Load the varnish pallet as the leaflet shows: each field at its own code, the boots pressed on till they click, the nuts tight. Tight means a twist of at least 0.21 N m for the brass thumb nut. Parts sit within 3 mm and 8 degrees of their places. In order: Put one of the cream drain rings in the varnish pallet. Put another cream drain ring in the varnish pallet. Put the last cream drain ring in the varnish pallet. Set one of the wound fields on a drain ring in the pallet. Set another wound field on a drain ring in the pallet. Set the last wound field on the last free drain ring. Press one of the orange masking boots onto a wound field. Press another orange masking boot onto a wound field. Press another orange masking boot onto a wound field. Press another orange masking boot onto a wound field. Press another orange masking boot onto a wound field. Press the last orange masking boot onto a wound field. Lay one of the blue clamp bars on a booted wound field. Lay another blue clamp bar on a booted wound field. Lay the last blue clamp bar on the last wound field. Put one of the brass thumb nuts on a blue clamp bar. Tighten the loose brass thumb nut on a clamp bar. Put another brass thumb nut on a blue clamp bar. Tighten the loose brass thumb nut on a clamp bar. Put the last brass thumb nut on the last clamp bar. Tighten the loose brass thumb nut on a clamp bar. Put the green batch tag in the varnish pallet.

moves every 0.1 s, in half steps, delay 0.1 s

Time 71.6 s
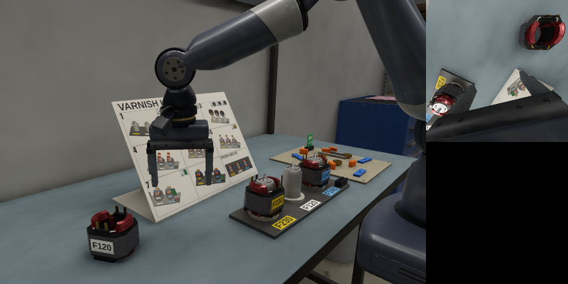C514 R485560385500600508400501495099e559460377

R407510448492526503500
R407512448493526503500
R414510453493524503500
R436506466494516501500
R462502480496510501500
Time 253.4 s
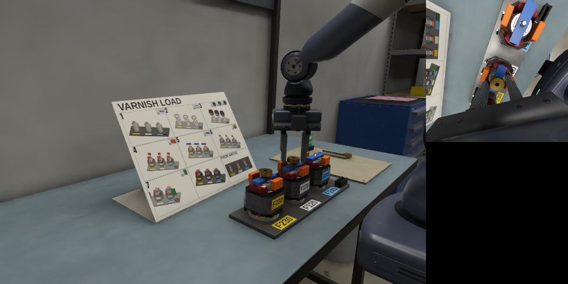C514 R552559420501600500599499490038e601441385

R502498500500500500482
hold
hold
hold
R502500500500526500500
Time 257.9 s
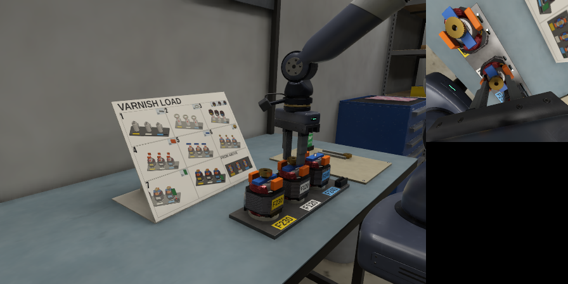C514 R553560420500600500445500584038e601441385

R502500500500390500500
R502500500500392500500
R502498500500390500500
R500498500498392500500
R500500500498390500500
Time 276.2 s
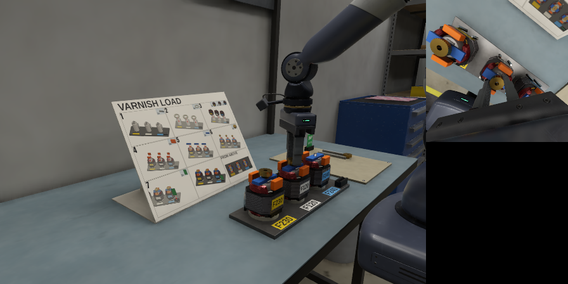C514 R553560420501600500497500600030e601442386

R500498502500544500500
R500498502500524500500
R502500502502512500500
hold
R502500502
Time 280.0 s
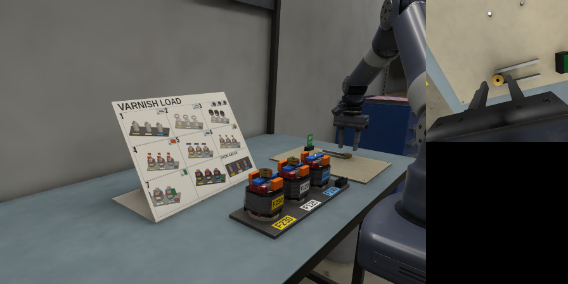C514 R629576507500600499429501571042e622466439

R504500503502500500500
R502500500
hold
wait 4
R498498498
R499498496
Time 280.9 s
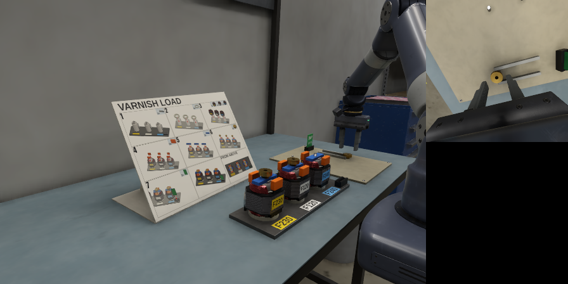C514 R630576508500600500429501570042e623467440

hold
hold
hold
R500514498
R500530498
R500534498
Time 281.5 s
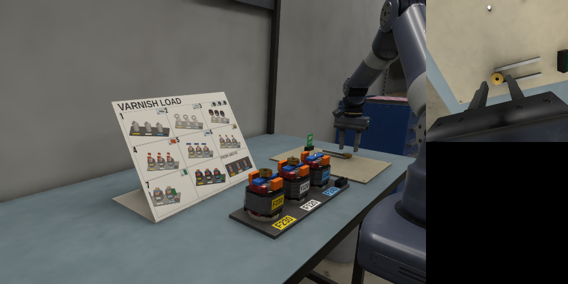C514 R630577508500600500429500570042e623468441

R500526498
R500512498
hold
hold
R498498498500500500478
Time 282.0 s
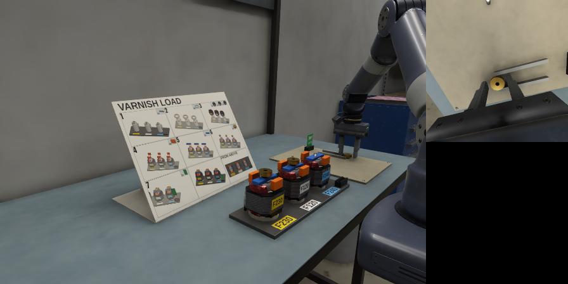C514 R630583508500600500429501570042e623470443

hold
hold
hold
hold
hold
R495480491500494500500
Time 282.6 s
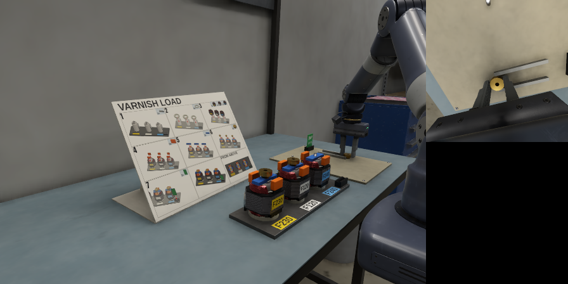C514 R630583507500600500429501570029e623470443

R485460480500488500500
R462448456500478500500
R445448433500470500500
R435454422500466500500
R431460417500466500500
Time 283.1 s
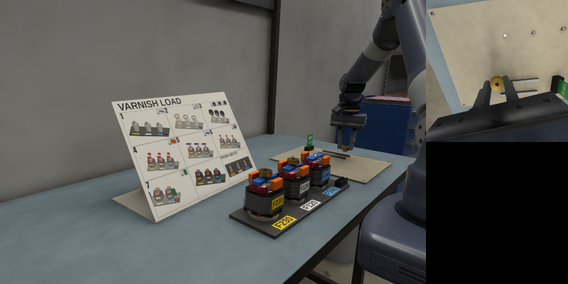C514 R621572497501600500417500555029e619461433

R432464415500466500500
R434464416500466502500
R432464415498466502500
R431466417498466500500
R431466417500466500500
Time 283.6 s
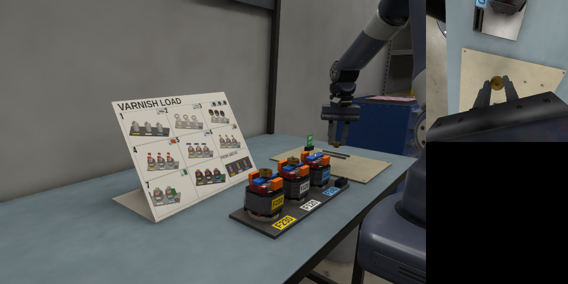C514 R604563476500600501404500529029e611448413

R431466417500466502500
R430468415498466502500
R430470415498464500500
R433474419498464500500
R436482424498466502500
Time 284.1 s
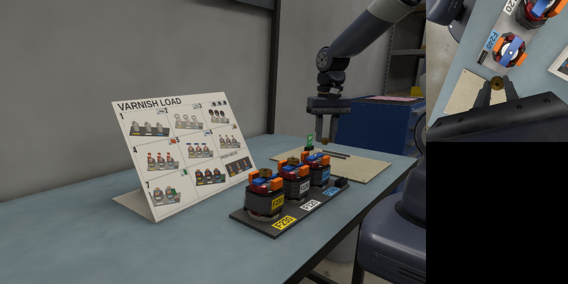C514 R583554451501600501400501493029e609442392

R455496447498476502500
R476506470500484502500
R490506488500492502500
R495504495
R498502498500498500500
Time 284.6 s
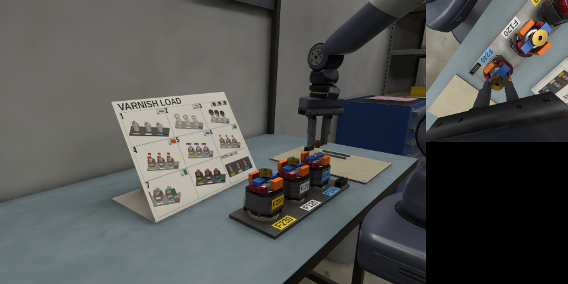C514 R575554441500600500403500476029e609441386

hold
R500498500
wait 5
R502500502
hold
hold
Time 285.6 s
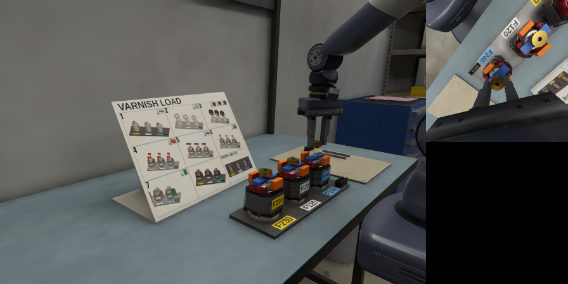C514 R574554441500600501403500475029e609441386

hold
R500508500
R500518500498500500500
R500520500
R500516500
R500512500
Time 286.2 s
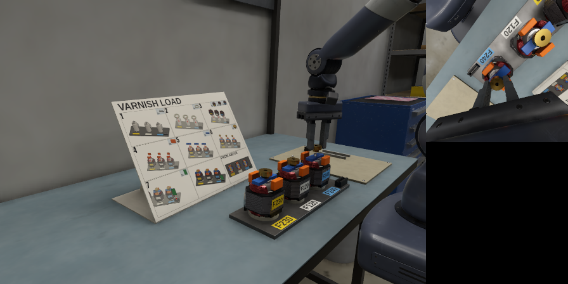C514 R574557441500600500403500475029e608441388

R500510500
R502506500
hold
hold
R502506500500542500500
R502506500500584500500
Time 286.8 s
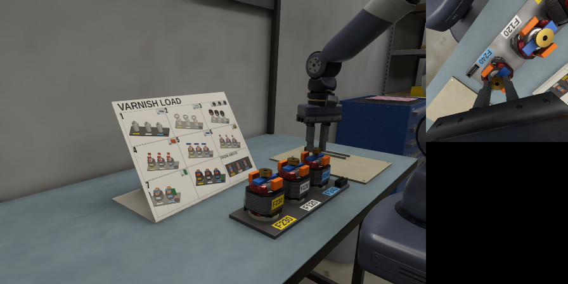C514 R574558440500600500403500475029e607441389

R500506500500598500500
R500506502500598500500
R500506502500598500500
R500506502500598500500
R500506502500598500500
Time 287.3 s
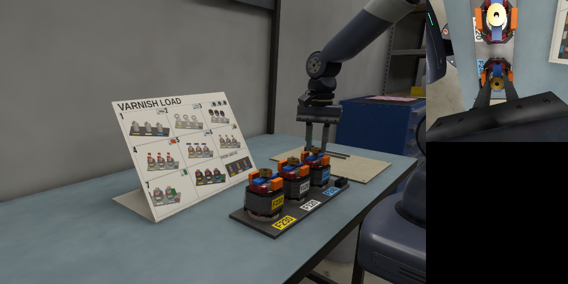C514 R574558440500600500418500557029e607441389

R500506502500600498500
R500504502500600498500
R499504504500600500500
R501504504500598500500
R501502504500600500500
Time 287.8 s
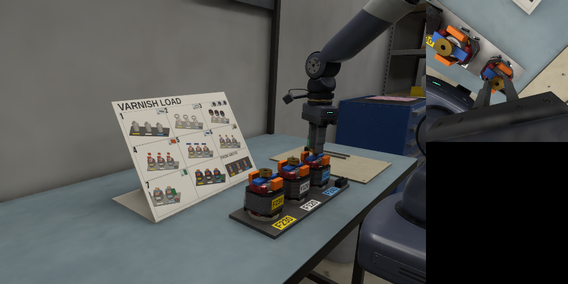C514 R574559441500600500496500600029e607441390

R501502504500600500500
R501502504500592500500
R501500504500558500500
hold
hold
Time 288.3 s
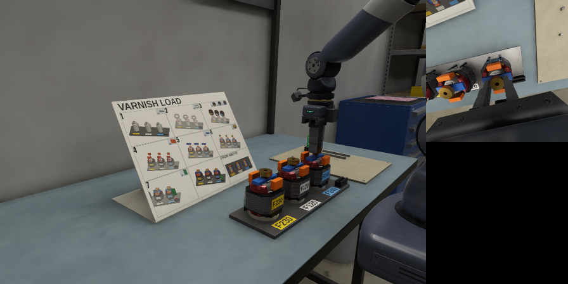C514 R574559441500600500569500573029e607441390

hold
R501502504500502500510
R501502504500502500509
hold
hold
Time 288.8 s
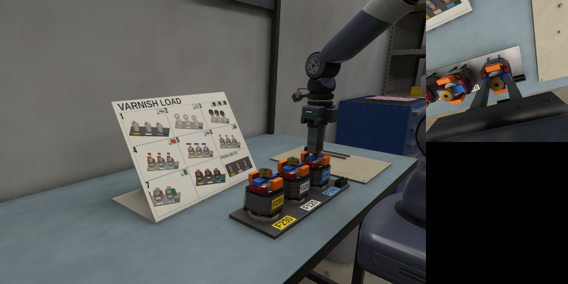C514 R574559441500600499570500571039e606441390

R500498498500474500500
R500498498500430500500
R500500500500400500500
R502500500500392502500
R502500500500392502500
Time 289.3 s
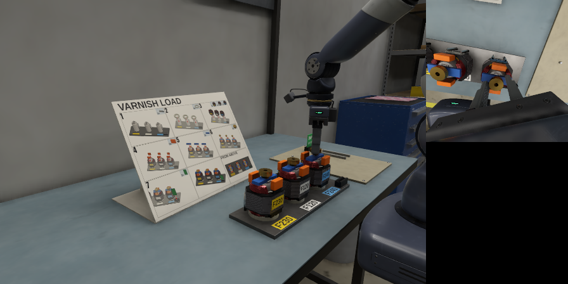C514 R574559441500600500522500598038e606442390

R502500498500392500500
R500500498500392500500
R500500500500392502500
R502500500500392502500
R502500500500392500500
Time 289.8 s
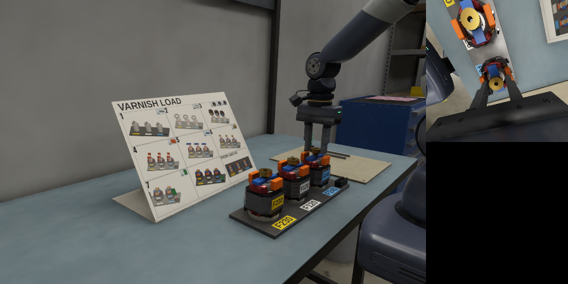C514 R574559441500600500427500568038e606441390

R502500500500392500500
R500500500500390500500
R500500500500390502500
R500500500500392502500
R502498500500390500500
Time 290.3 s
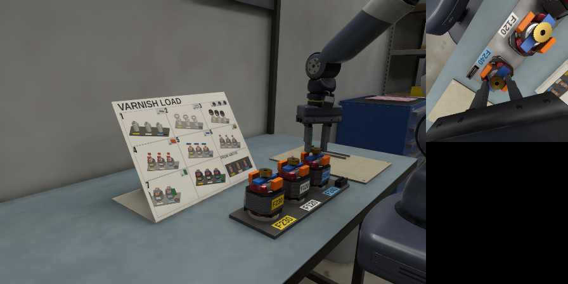C514 R574559441500600500404500472038e607441390

R502498498500390500500
R500500500500390500500
R500500500500392500500
R502500500500392500500
R502500500500390502500
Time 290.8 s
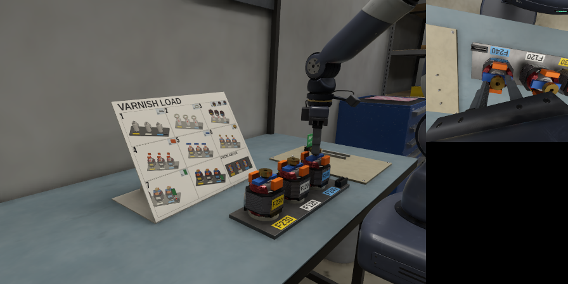C514 R574559441500600500475500403038e606441390

R500500500500390502500
R500500500500392500500
R502498500502390500500
R502498500500392502500
R500500500500392500500
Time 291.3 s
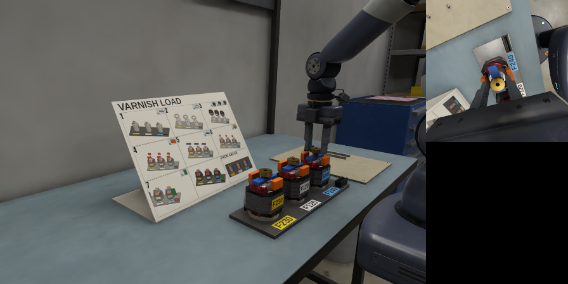C514 R574559441500600500571500430038e607441390

R500500500500392500500
R500500498500416500500
R502500500500460500500
R502500500500490500500
hold
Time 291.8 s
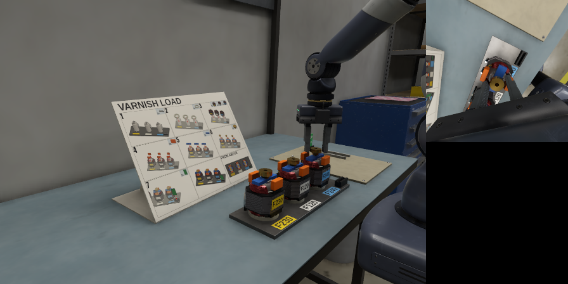C514 R574559441501600500600499492038e606441390

R500498500500500502482
hold
hold
hold
hold
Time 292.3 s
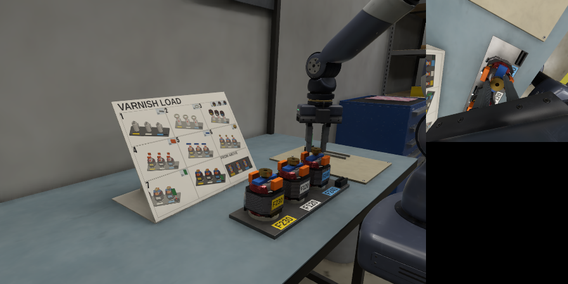C514 R574559441500600499600500492029e607441390

hold
R502500500500526498500
R502500500500570498500
R502500500500600500500
R502500500500608500500
R500500500500608498500
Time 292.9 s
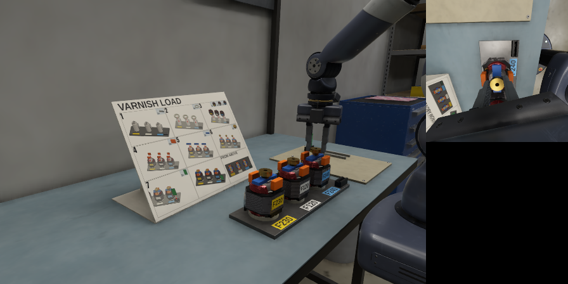C514 R574559441500600500581500441029e607441390

R500500500500610498500
R500500500500608500500
R500500502500610500500
R500500502500610500500
R500500502500610500500
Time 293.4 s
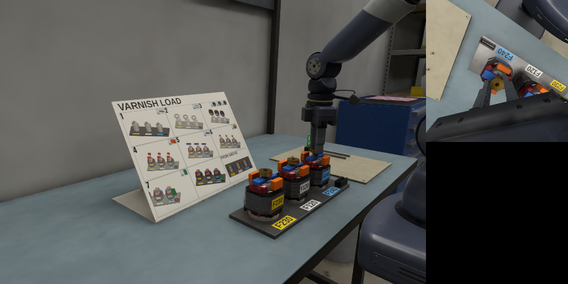C514 R574559441500600500490500400029e607441390

R500500502500608500500
R499500504500610500500
R499500504500610500500
R499500504500610500500
R501500504500610500500
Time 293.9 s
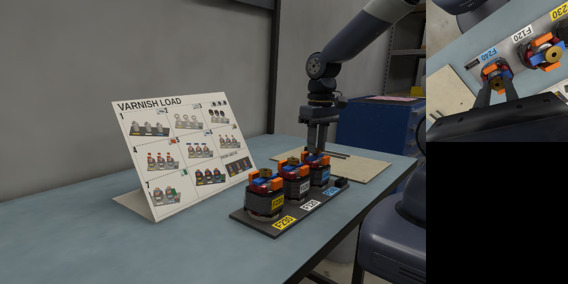C514 R574559440500600499409500458029e607441390

R501500504502610500500
R501500504502610498500
R501500504500608498500
R503500505500610498500
R503500505500608498500
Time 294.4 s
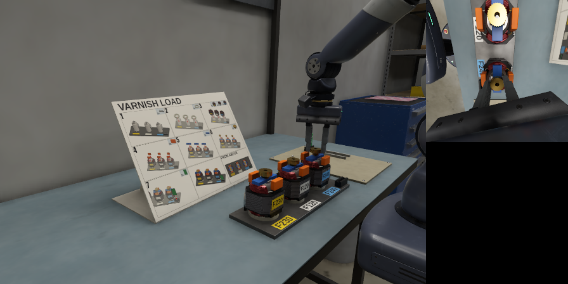C514 R574559440500600499413500549029e607441390

R503500505500608498500
R503500505500610498500
R504500503500608498500
R504500503500610498500
R504500503500610498500
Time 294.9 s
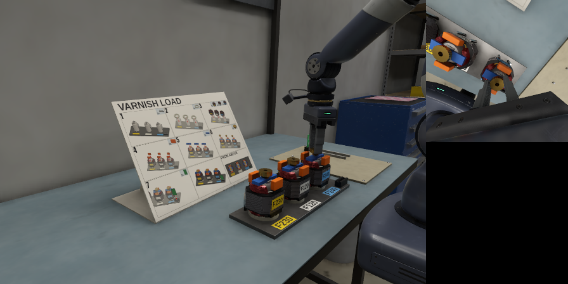C514 R574559441500600500508500600029e607441390

R504500503500610498500
R504500501500584498500
R504500501500540500500
R504500501500510500500
hold
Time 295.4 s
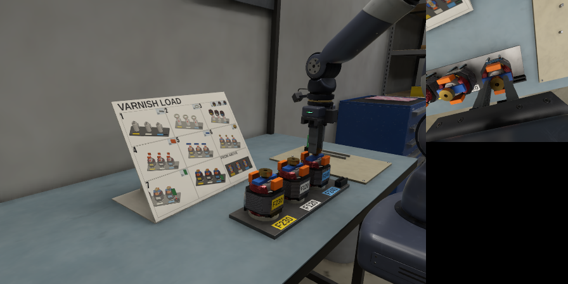C514 R574559441499600500570500572029e607441390

hold
R504500501500498498510
R504500501500498498509
hold
hold
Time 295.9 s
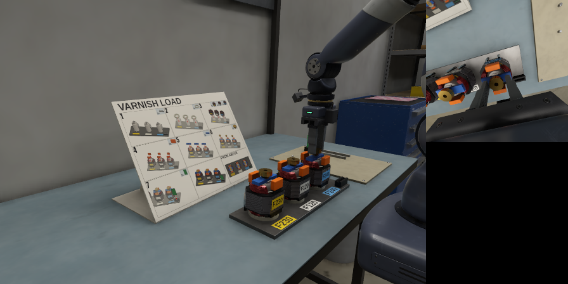C514 R574559441500600500570500571038e607441390

R500500500500474500500
R500500500500430500500
R500500500500402502500
R502500500500394502500
R502500500500392500500
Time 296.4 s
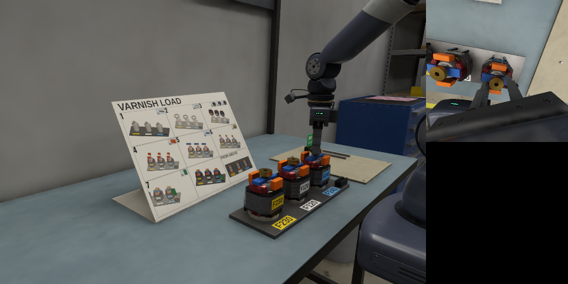C514 R574559441500600500532500595038e606441390

R500500500500390500500
R500500500500390500500
R502498500500390500500
R502498500500392500500
R500500500500392502500
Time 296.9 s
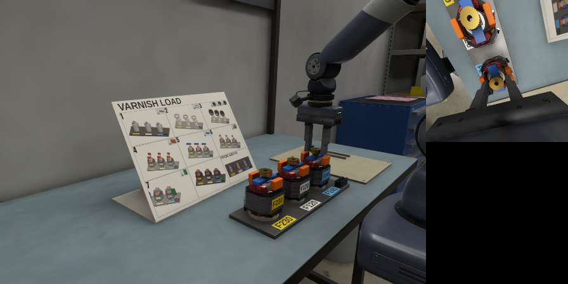C514 R574559441500600500435500576038e606441390

R500500500500390502500
R502500500500390500500
R502500500500392500500
R500500500500390500500
R500498500500390500500
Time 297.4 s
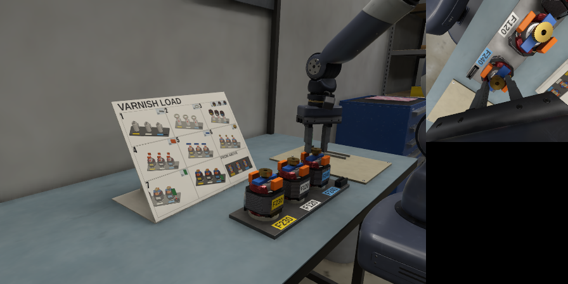C514 R574559441500600500404500472038e606441390

R500498500500392500500
R502500500500392500500
R502500500500392500500
R500500500500390500500
R500500500500390502500
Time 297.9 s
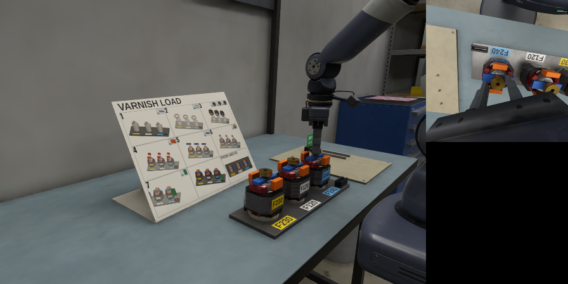C514 R574559441500600500475500403038e606441390

R500500500500390502500
R502498498500392500500
R502498500500390500500
R500500500500390500500
R500500500500392500500
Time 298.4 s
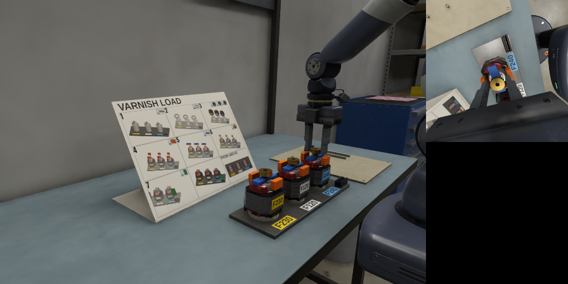C514 R574559441500600499571499430038e606441390

R500500500500392502500
R502500500500416502500
R502500500502458500500
hold
R500498500500500500500
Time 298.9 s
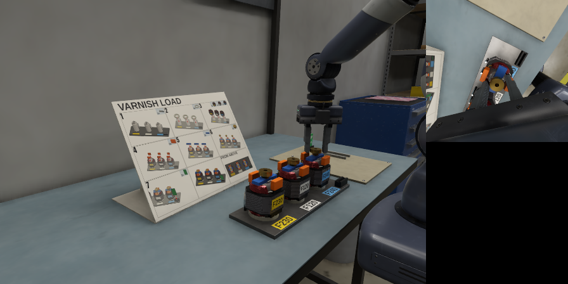C514 R574559441500600500600500492038e606441390

R500500500500500500482
hold
hold
hold
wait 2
R502498498500526500500
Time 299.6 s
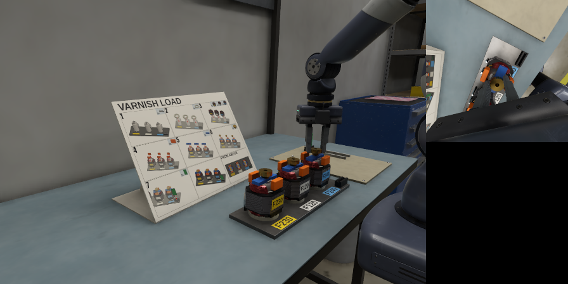C514 R574559441500600500600500492029e606441390

R502498498500570500500
R502498498498598500500
R500500500500608500500
R500498500500608500500
R500498500500610500500
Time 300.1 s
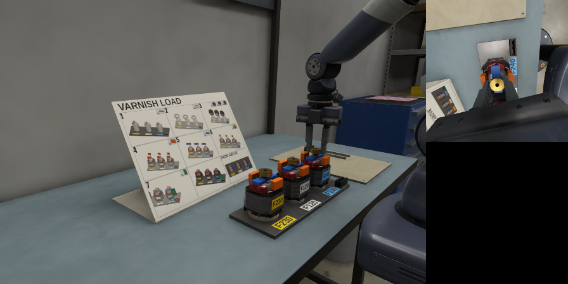C514 R574559441500600500575500433029e606441390

R500498500500610500500
R500498502500610500500
R500498502500610500500
R500498502500608500500
R499498504500608500500
